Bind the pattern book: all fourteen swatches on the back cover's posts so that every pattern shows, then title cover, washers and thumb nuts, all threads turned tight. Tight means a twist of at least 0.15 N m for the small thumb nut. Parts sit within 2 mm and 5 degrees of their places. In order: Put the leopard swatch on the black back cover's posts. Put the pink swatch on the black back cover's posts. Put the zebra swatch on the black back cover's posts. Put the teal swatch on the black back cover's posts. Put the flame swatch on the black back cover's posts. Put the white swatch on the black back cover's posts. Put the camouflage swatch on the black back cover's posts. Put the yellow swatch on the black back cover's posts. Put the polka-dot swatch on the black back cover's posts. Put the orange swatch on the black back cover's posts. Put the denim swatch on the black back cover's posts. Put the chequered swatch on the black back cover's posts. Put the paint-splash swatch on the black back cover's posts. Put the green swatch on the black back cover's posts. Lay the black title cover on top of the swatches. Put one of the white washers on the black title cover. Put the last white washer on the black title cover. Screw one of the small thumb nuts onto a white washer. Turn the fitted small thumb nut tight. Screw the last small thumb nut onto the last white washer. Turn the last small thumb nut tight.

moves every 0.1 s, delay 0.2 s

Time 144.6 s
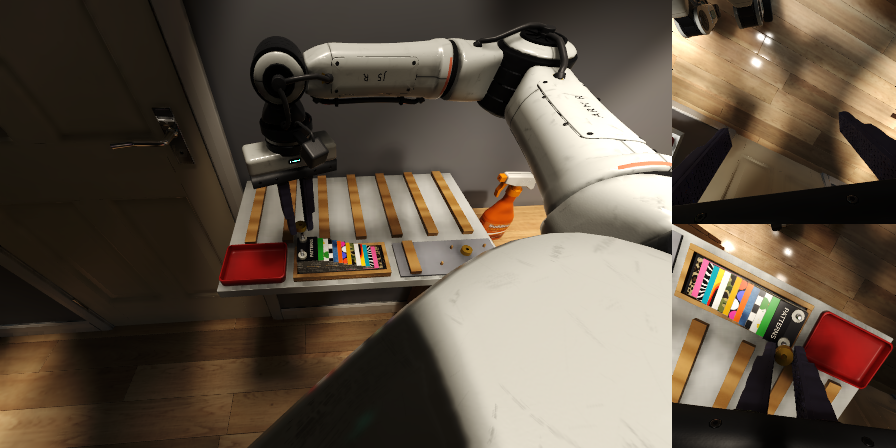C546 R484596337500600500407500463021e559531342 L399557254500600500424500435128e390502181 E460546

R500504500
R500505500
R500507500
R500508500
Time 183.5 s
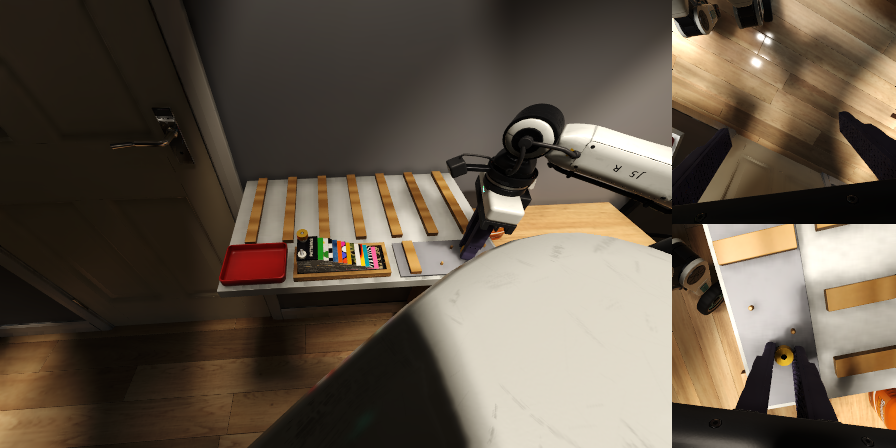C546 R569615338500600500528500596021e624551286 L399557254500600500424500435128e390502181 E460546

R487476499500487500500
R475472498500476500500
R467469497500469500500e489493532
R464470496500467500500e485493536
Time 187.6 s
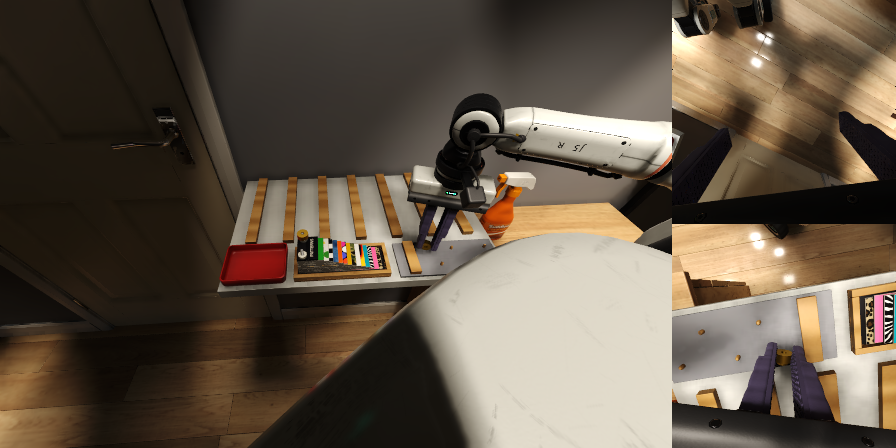C546 R549612340499600501403499525017e617545304 L399557254500600500424500435128e390502181 E460546

hold
hold
hold
hold
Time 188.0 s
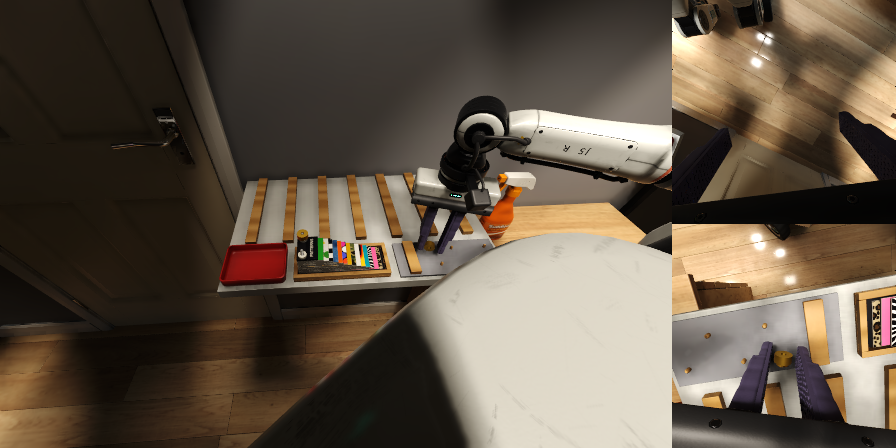C546 R550613339500600500403500526029e617545303 L399557254500600500424500435128e390502181 E460546

hold
R501501501506499498500
R501502501512499497500
R501502501515499497500
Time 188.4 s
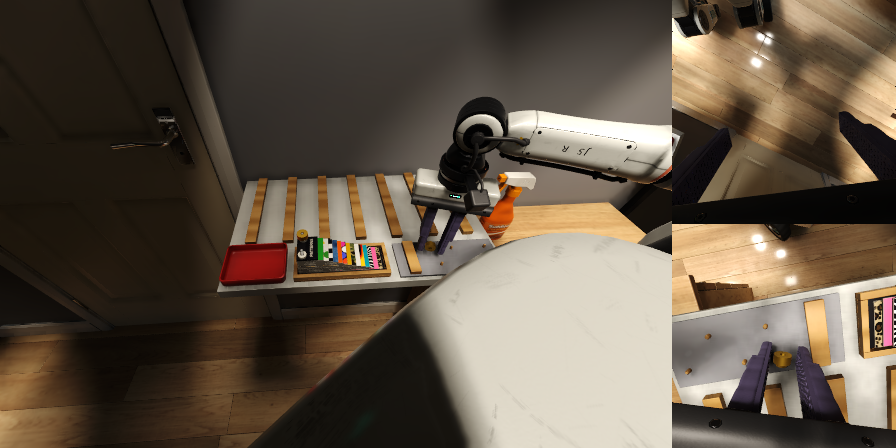C546 R550613339501600502403500526029e617545303 L399557254500600500424500435128e390502181 E460546

R501501502515499496500
R500502503512500497500
R500503503508500498500
hold
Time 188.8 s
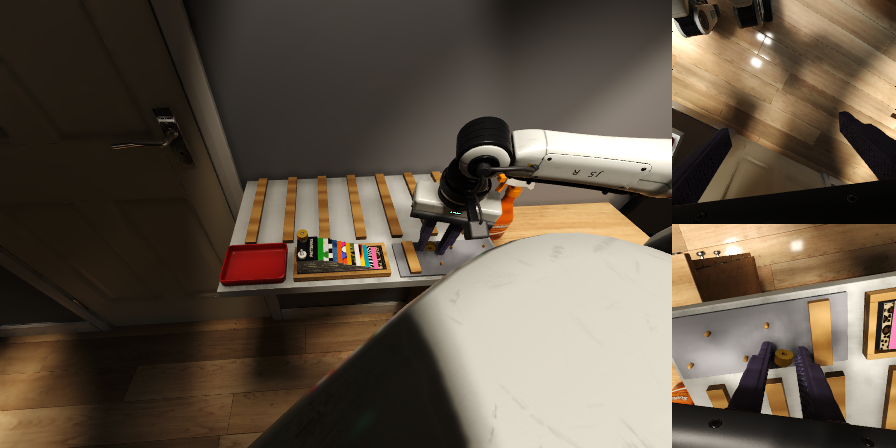C546 R551614340506597523403500524029e618544301 L399557254500600500424500435128e390502181 E460546

hold
hold
R500500500500500500484
hold
hold
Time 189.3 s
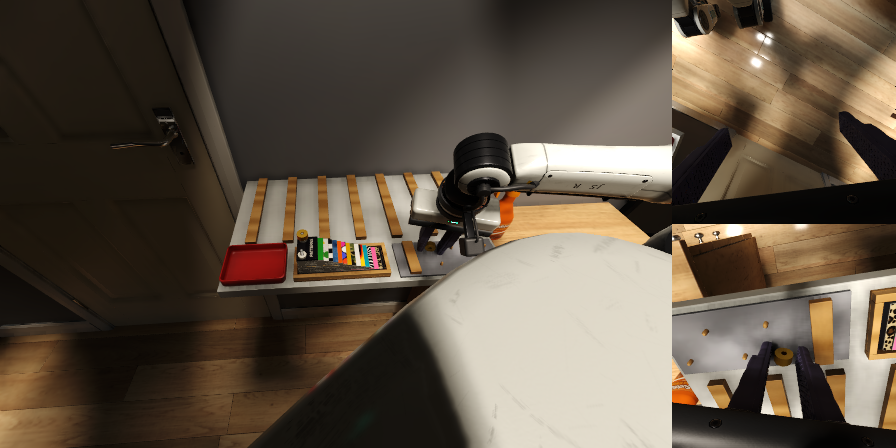C546 R551615340507596528403500524029e618544301 L399557254500600500424500435128e390502181 E460546

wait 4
R500500500500500500493
hold
hold
hold
R500495500
R500490499498502501500
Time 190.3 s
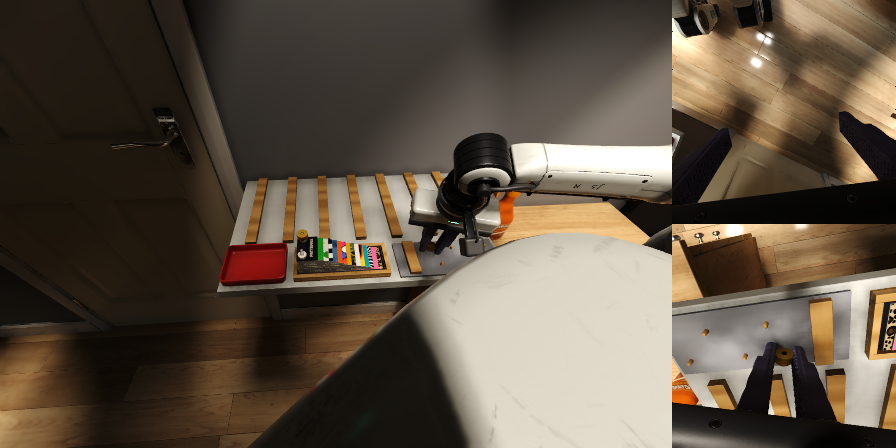C546 R551615340507596528403500524020e618544301 L399557254500600500424500435128e390502181 E460546

R502492498492508503500
R503495498486513504500
R502497498483515506500e498504504
R501499498483516508500
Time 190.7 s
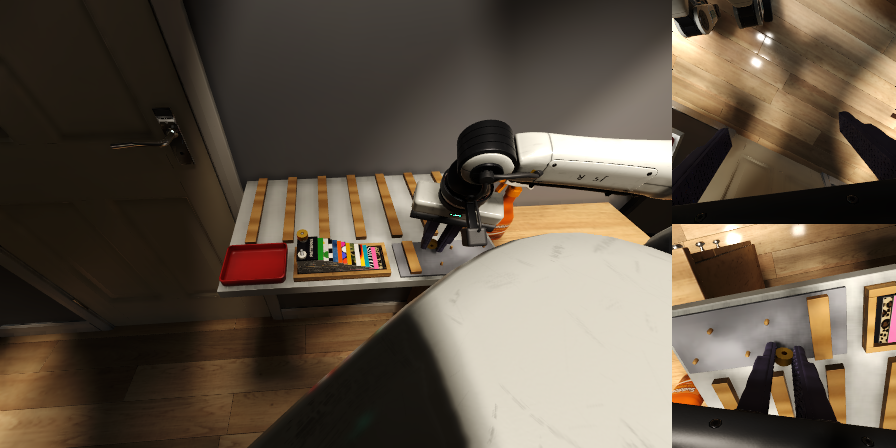C546 R551612340506598519405500532020e618544302 L399557254500600500424500435128e390502181 E460546

R501499499484516509500
R501499499485516509500
R501499499485516510500
R500498499486516512500
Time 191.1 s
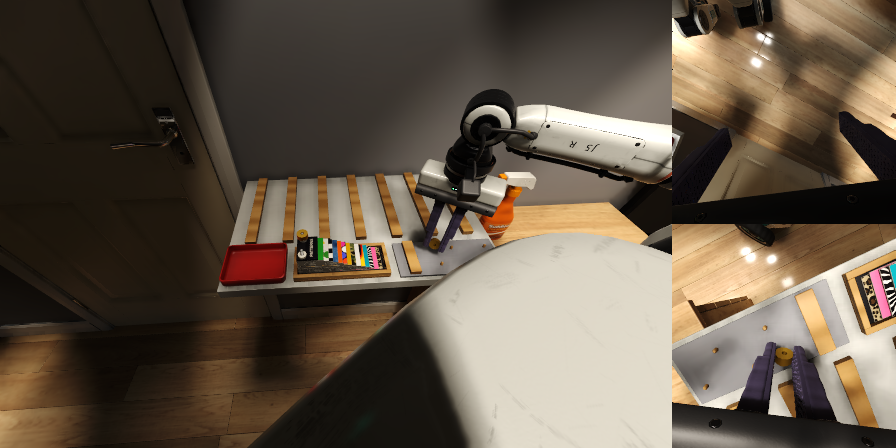C546 R552611339493599490418500557020e618546302 L399557254500600500424500435128e390502181 E460546

R500498500487516513500
R500498500487515513500e504508490
R500499500488515514500
R499499500489516515500
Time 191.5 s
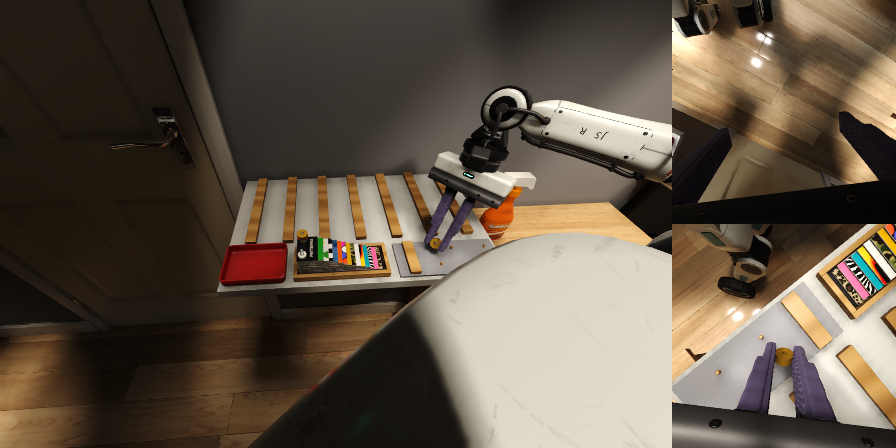C546 R552610339470592474434500575020e620547298 L399557254500600500424500435128e390502181 E460546

R499499500490516516500
R500498500491515516500
R501498501491515517500e505512480
R501499501492516517500
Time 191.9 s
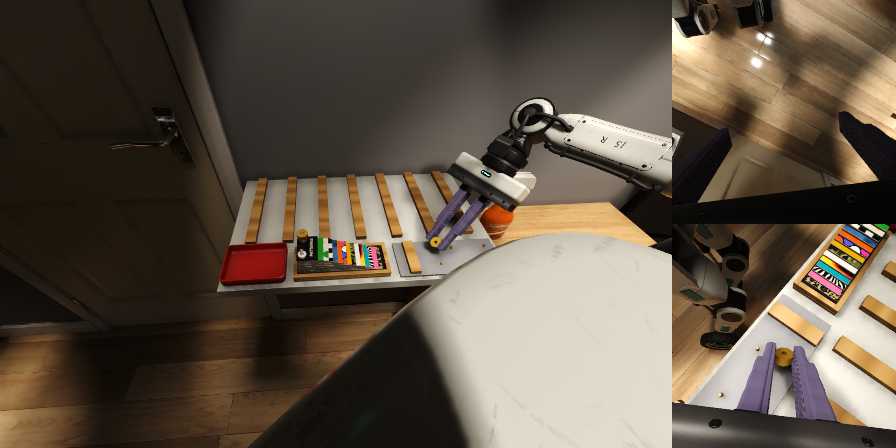C546 R552609339445578471452499588020e622551290 L399557254500600500424500435128e390502181 E460546

R501499500494516518500
R501500500495515518500
R501502501496513515500e499520479
R501504502498510512500
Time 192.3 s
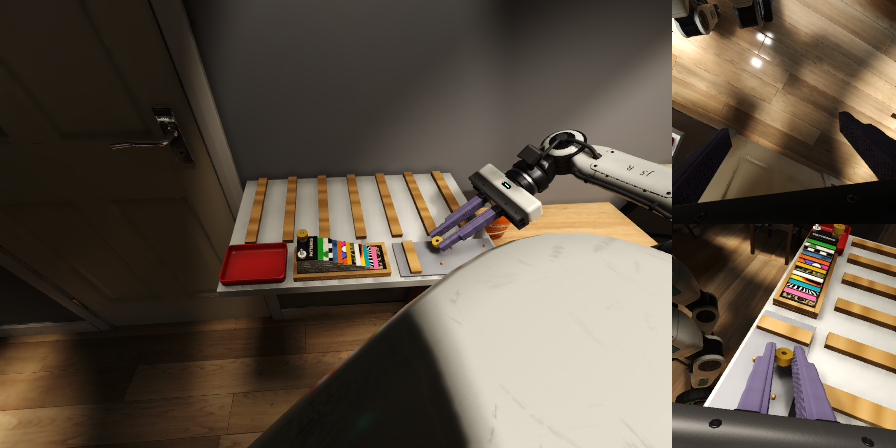C546 R552609339420557479475500597020e624558280 L399557254500600500424500435128e390502181 E460546

R501507501499505507500
R501509500
R500507500
R500505500500500499511
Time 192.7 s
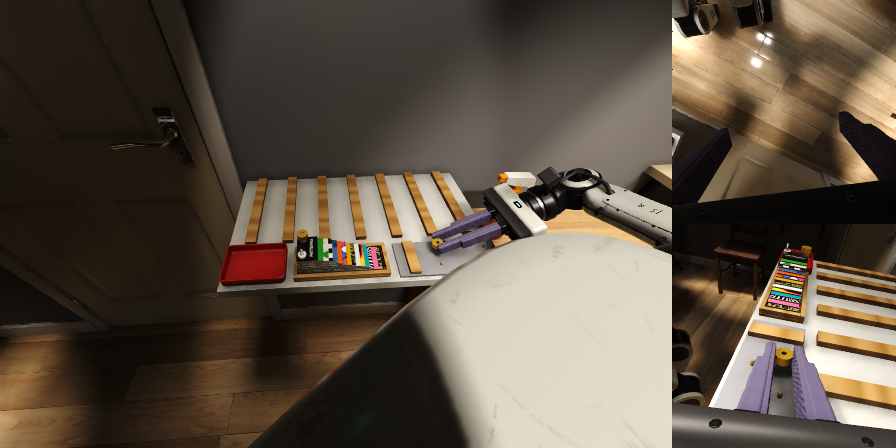C546 R553611339411543488487500599020e623563276 L399557254500600500424500435128e390502181 E460546

hold
hold
hold
hold
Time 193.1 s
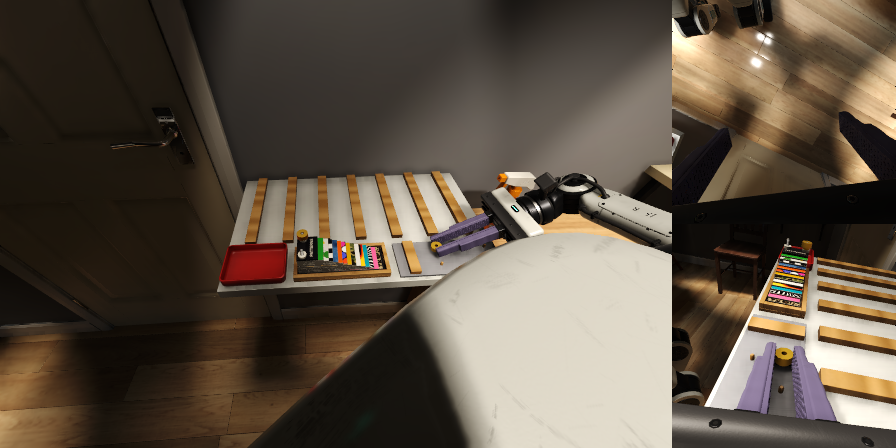C546 R553613339411544488487500599020e623563276 L399557254500600500424500435128e390502181 E460546

hold
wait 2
R500496500
R500492499500499497505
R500493498502495490500
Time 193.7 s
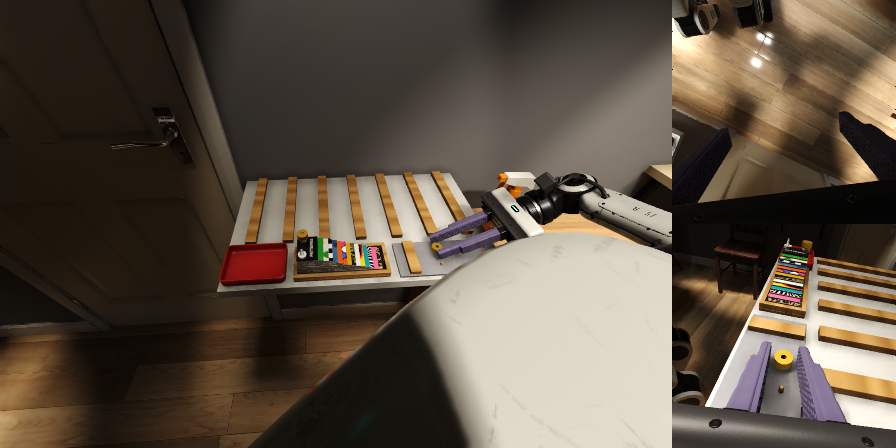C546 R553613339411544488487500599031e623563276 L399557254500600500424500435128e390502181 E460546

R499495498503492484500
R500497499504491481500
R501499499505491480500e501483514
R501499499506491480500
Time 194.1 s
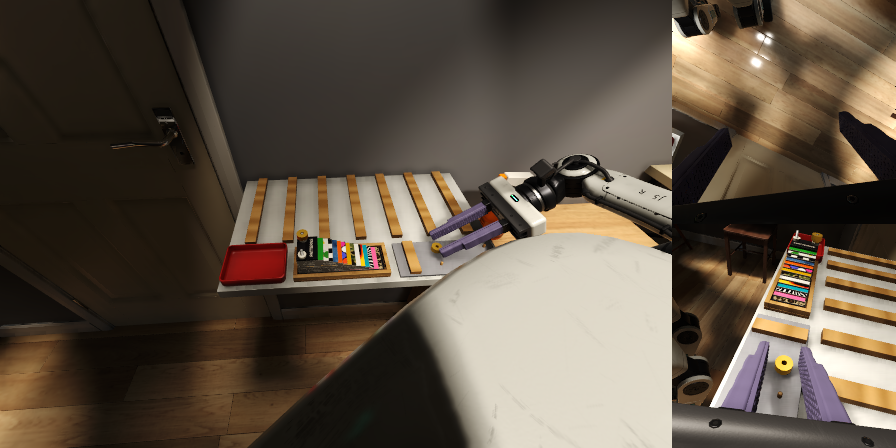C546 R553610339422560483478500598036e624555280 L399557254500600500424500435128e390502181 E460546

R501498499506491480500
R501498500507491481500
R501498500508491481500
R502497500508491481500
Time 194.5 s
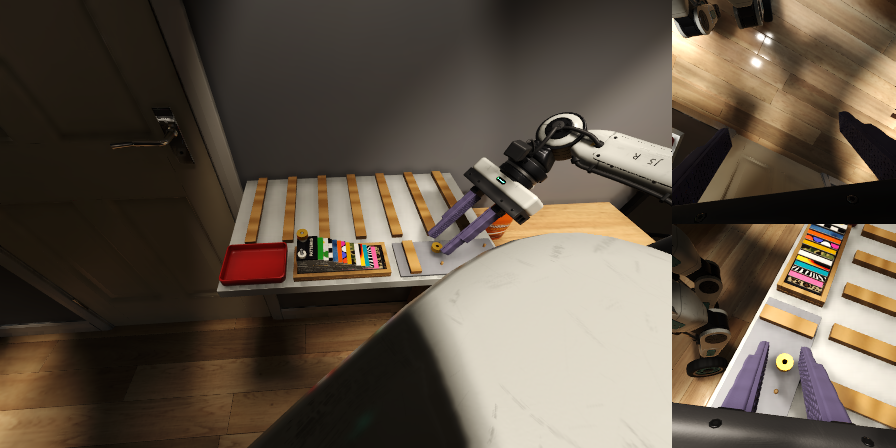C546 R553609338447582480465500594036e624548286 L399557254500600500424500435128e390502181 E460546

R502497501509490481500e495494517
R502497502510490482500
R502496503510491483500
R501496502510492484500
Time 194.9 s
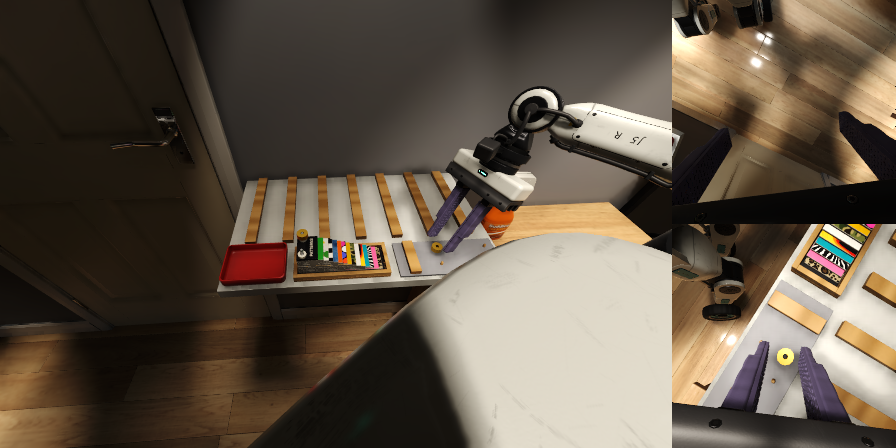C546 R554608339476596487451500587036e622545294 L399557254500600500424500435128e390502181 E460546

R501495502509492486500
R501497502506495491500
hold
R500500500
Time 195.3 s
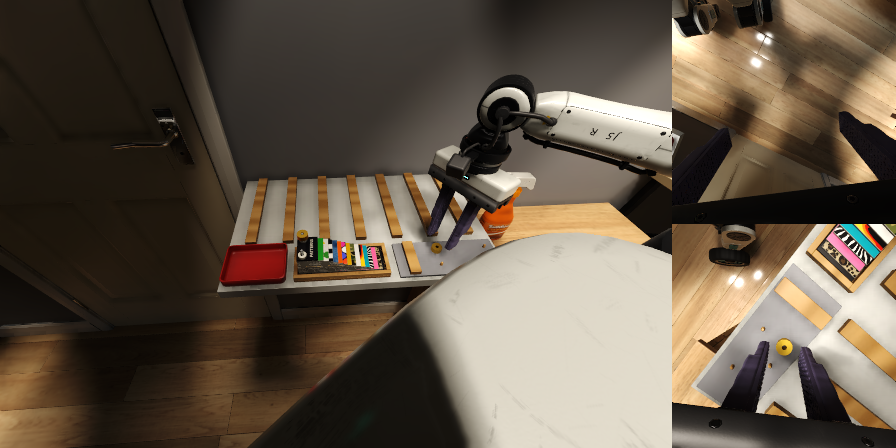C546 R555606340499600500441500581036e619542301 L399557254500600500424500435128e390502181 E460546

hold
R500501500500500500496
R499507499
R499513498
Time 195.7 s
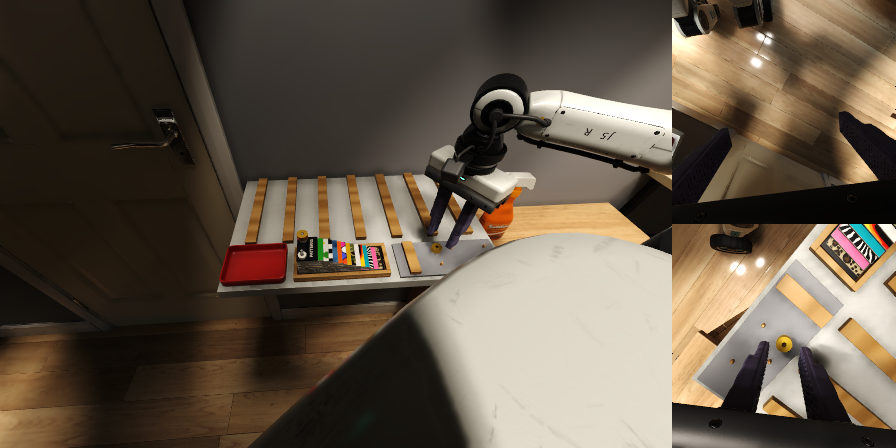C546 R555606340500600501441500580036e619542301 L399557254500600500424500435128e390502181 E460546

R499516499
R499516500
R500513500e500502500
R500508500e500505499
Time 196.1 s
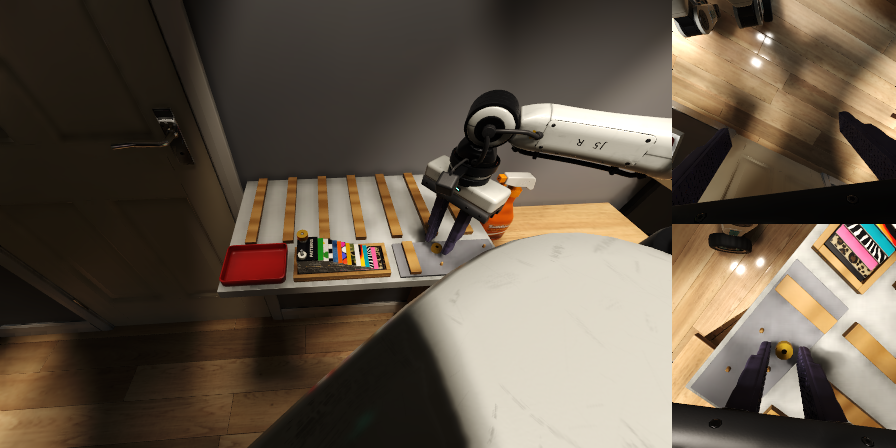C546 R554613339501600500441500581032e618542301 L399557254500600500424500435128e390502181 E460546

R500504500e500502500
hold
hold
R500500500500500501482
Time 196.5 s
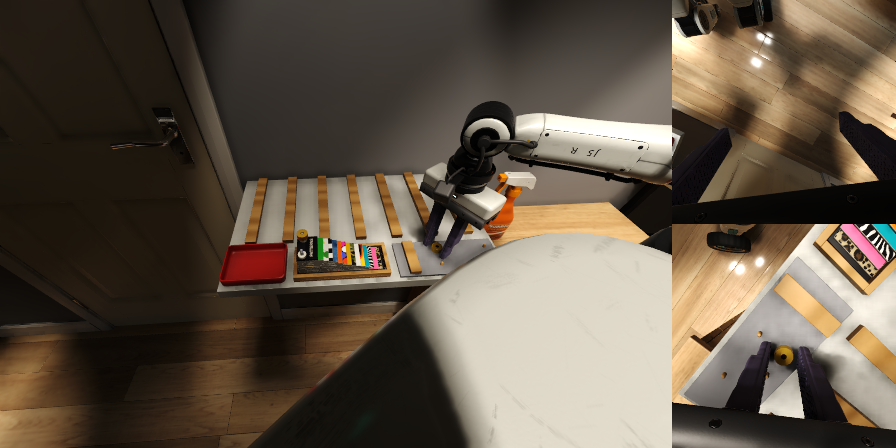C546 R554615339501600500441500581032e618542301 L399557254500600500424500435128e390502181 E460546

hold
hold
hold
hold
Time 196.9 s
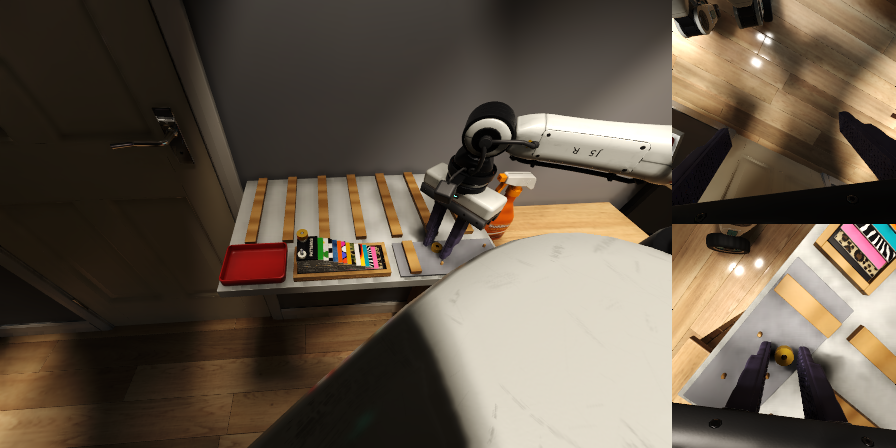C546 R554615339500600500441499580032e619542301 L399557254500600500424500435128e390502181 E460546

hold
hold
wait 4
R500500500500500499490
hold
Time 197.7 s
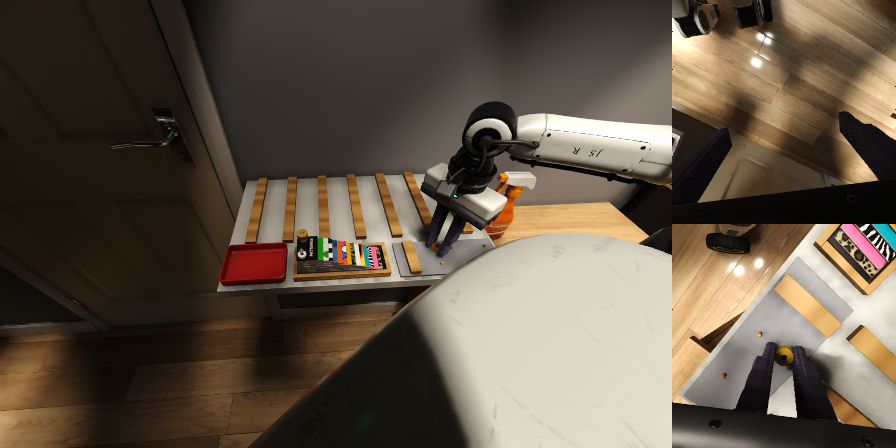C546 R554615339500600500441499581021e619542301 L399557254500600500424500435128e390502181 E460546

hold
R500492500
R498483499500499501500
R487476498500492500500
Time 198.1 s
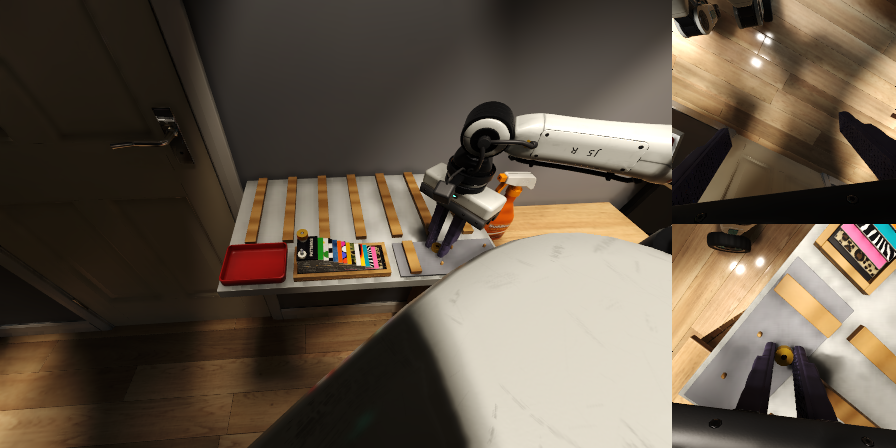C546 R554614339501600500441500581021e618542301 L399557254500600500424500435128e390502181 E460546

R476472496499483500500
R465468495499477500500
R458467494500473500500
R452475493500471500500
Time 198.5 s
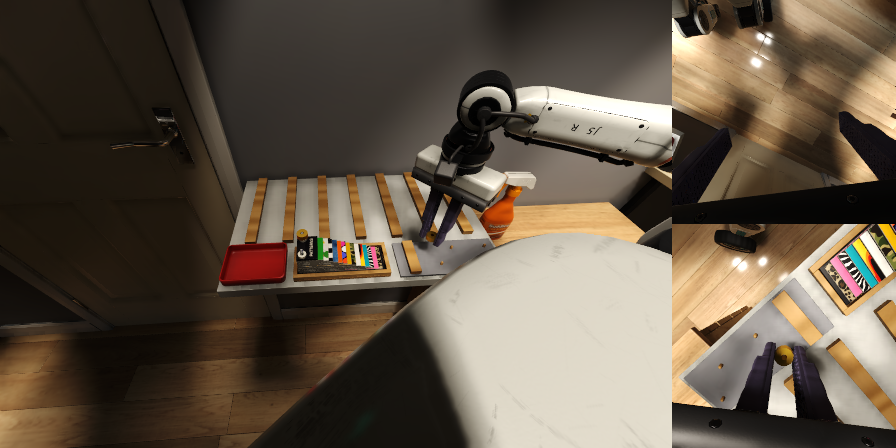C546 R544601338500600500424500565021e614541309 L399557254500600500424500435128e390502181 E460546

R447486492499471500500
R445495492500472500500
R444499492500473501500e450488534
R443501492500473501500e448489530
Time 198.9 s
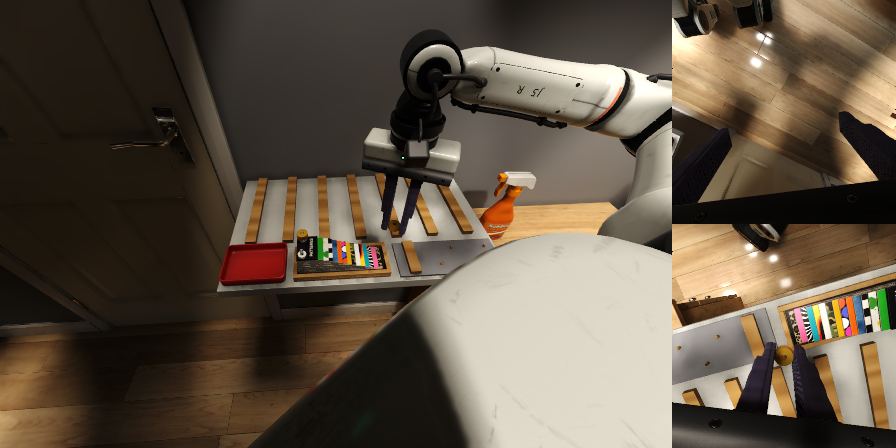C546 R521594334501600500403501526021e595537328 L399557254500600500424500435128e390502181 E460546

R444501492500473501500e446490524
R445502492500473501500
R448500493500475501500
R460500494500481501500
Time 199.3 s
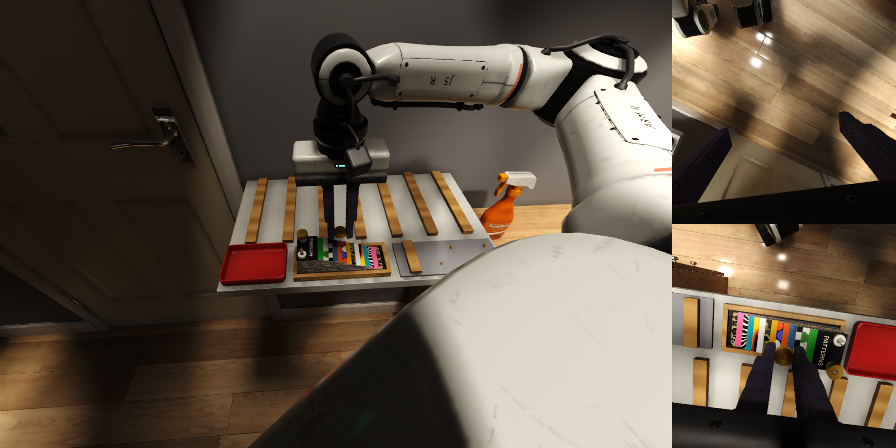C546 R496593331501600500401501484021e570531340 L399556254500600500424500435128e390502181 E460546

R474501496500487501500
R487501498500493501500
hold
hold
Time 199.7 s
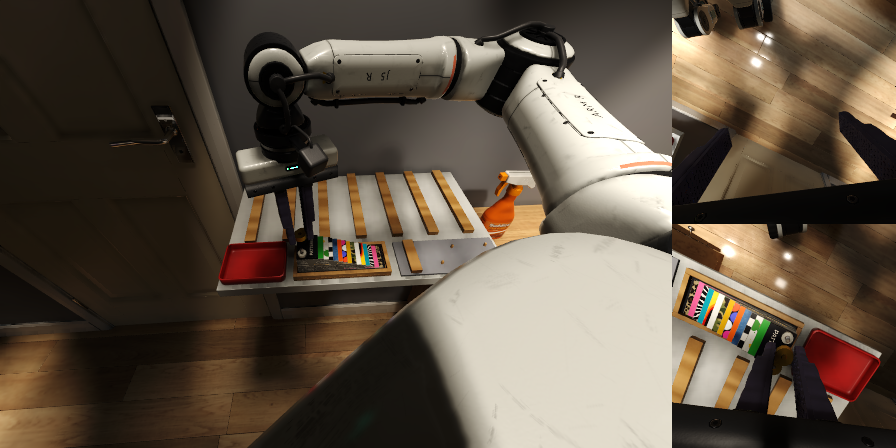C546 R484594329501600500407501462021e557531342 L399556254500600500424500435128e390502181 E460546

hold
hold
hold
R502502497
R503504493
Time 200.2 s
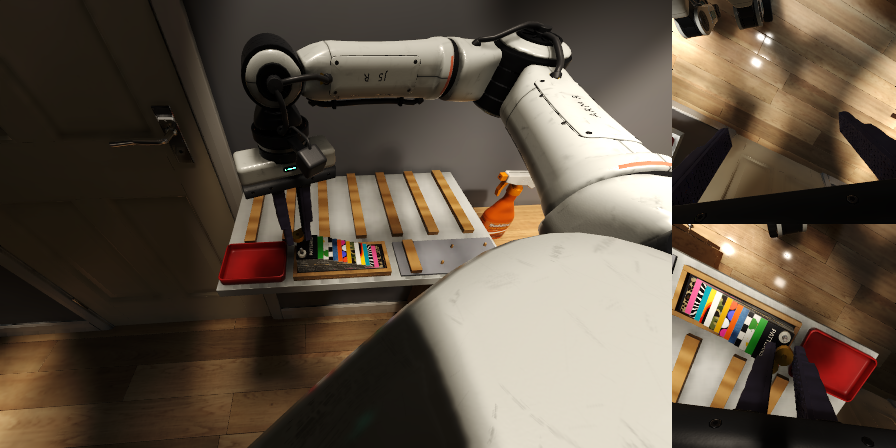C546 R484594329500600500407500463021e557531342 L399556254500600500424500435128e390502181 E460546

R503504493
R502504495
R501505498
R500505499
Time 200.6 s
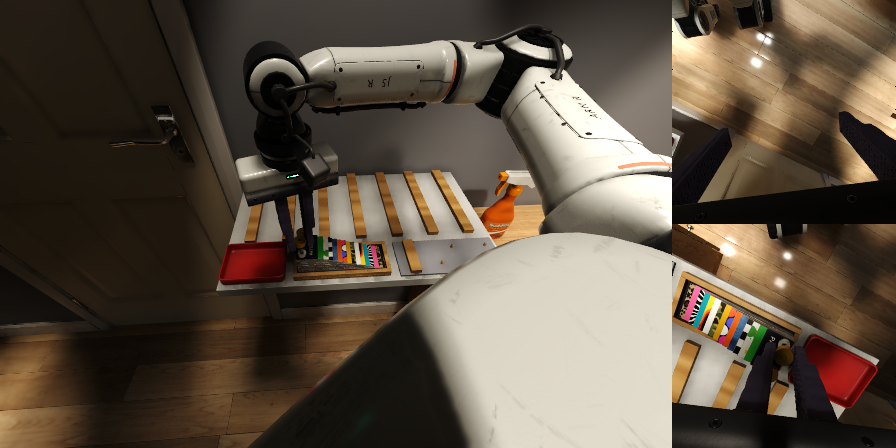C546 R485596326500600500407500463021e558532342 L399556254500600500424500435128e390502181 E460546

R500504500
R500504500
R500506500
R500508500
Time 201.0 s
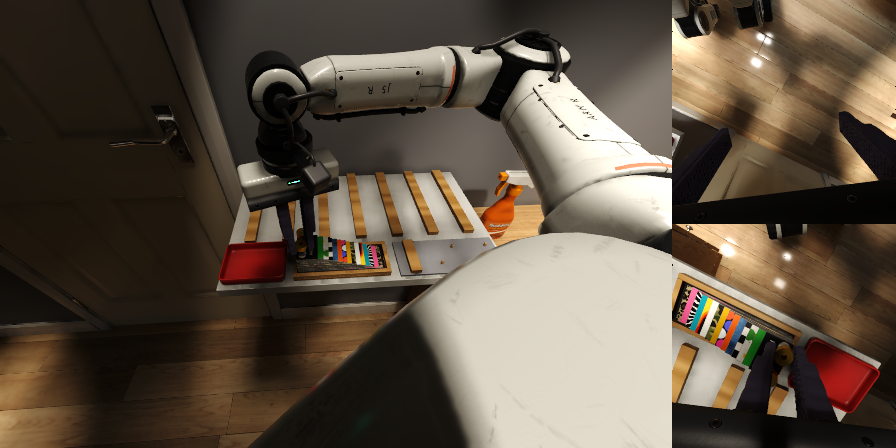C546 R485598326500600500407500463021e558532342 L399556254500600500424500435128e390502181 E460546

hold
hold
hold
R500502500500521500500
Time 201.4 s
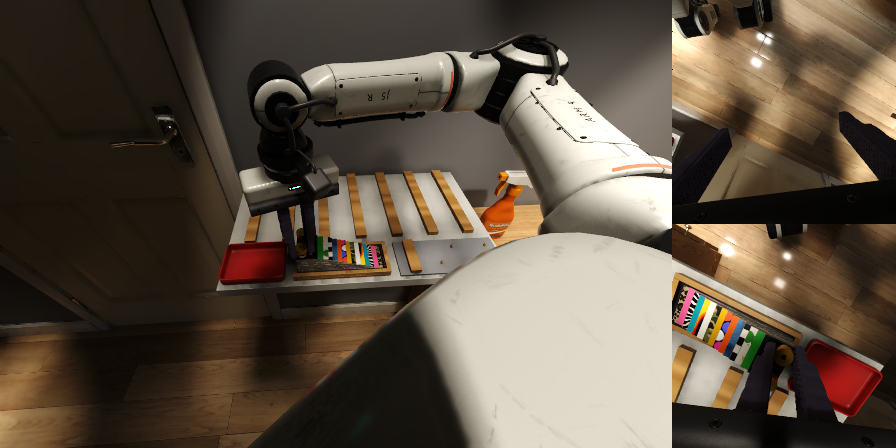C546 R485599326500600500407500463021e558533342 L399556254500600500424500435128e390502181 E460546

R500502500500543500500
R500502500500549500500e500497500
R500502500500550500500
R500502500500550500500
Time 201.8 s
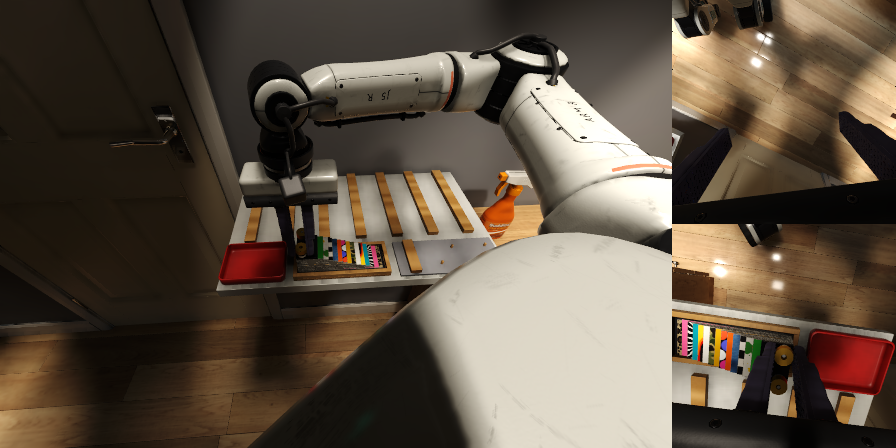C546 R485600326500600500401500512021e558533342 L399557254500600500424500435128e390502181 E460546

R500502500500549500500
R500502500500550500500
R500502500500550500500e501498500
R500502500500549500500
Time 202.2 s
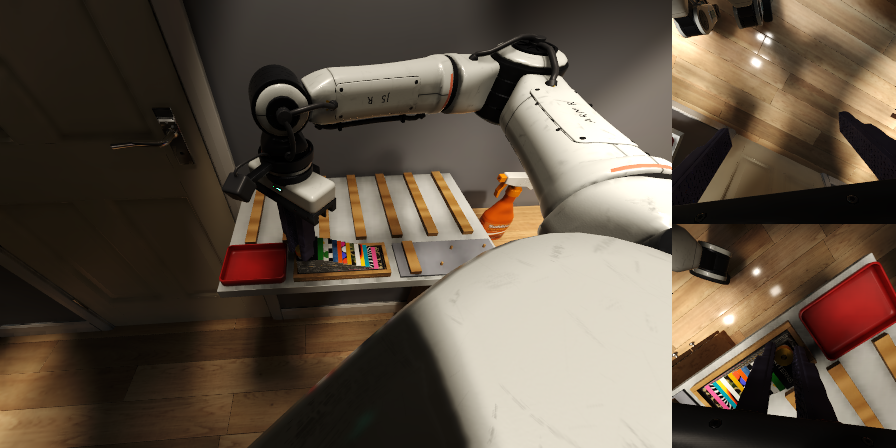C546 R485600326500600500437500578021e558534342 L399557254500600500424500435128e390502181 E460546

R500502500500549500500
R500502500500550500500e501498500
R500502500500550500500
R500502500500550500500
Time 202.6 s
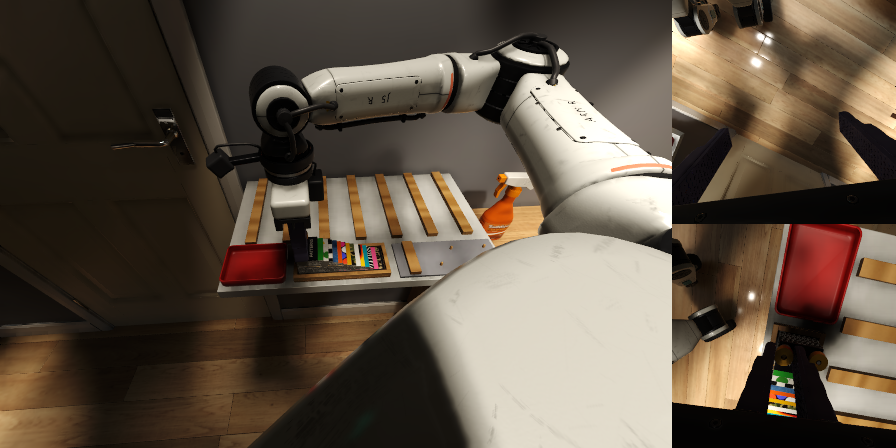C546 R485601326500600500508500600021e558533342 L399557254500600500424500435128e390502181 E460546

R500502500500550500500e499496499
R500502500500549500500
R500502500500549500500
R500502500500550500500
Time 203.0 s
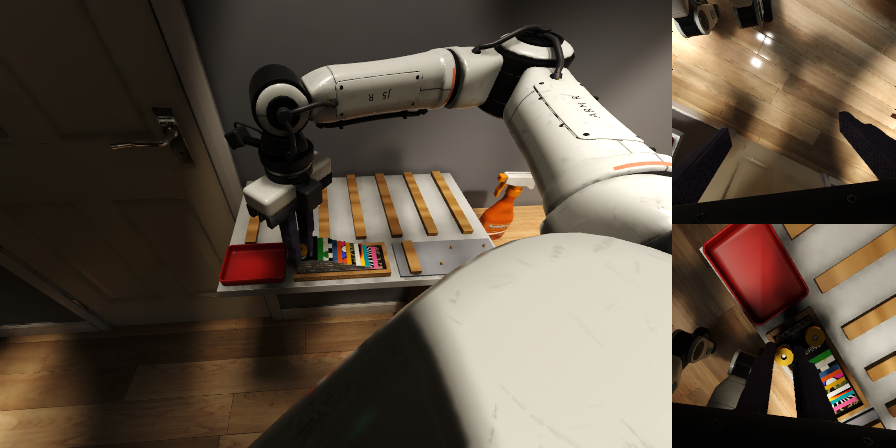C546 R485600326500600500575500567021e558530342 L399556254500600500424500435128e390502181 E460546

R500502500500550500500
R500502500500550500500
R500502500500549500500e501496500
R500502499500549500500
